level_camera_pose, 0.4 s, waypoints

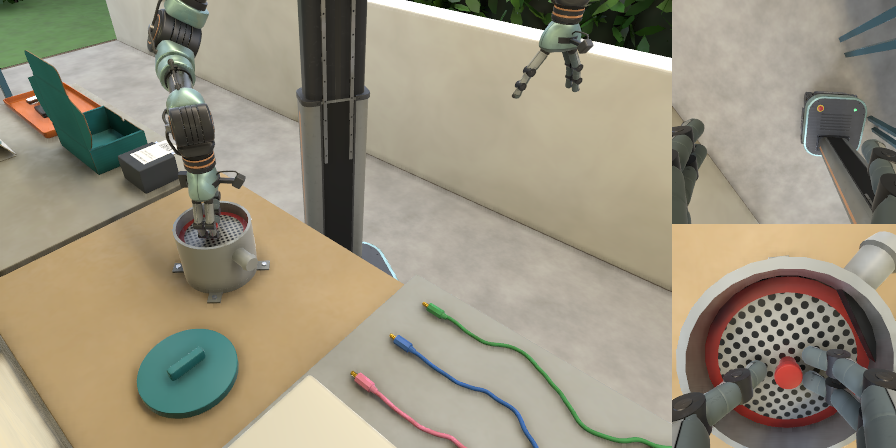R -263 633 774, 0 100 -1, -1 -1 -100, 29, tips 0 -23 145, 12 23 146, -12 23 146. L 479 444 1038, 0 100 0, -95 0 -30, 126, tips 0 75 145, 12 -74 147, -12 -74 147. Base. Camera 752, 0 63 78, 100 1 0
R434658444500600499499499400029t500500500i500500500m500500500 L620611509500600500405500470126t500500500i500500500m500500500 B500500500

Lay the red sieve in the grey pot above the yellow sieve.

R434650443500600499499499400028t500499501i500498500m500498500
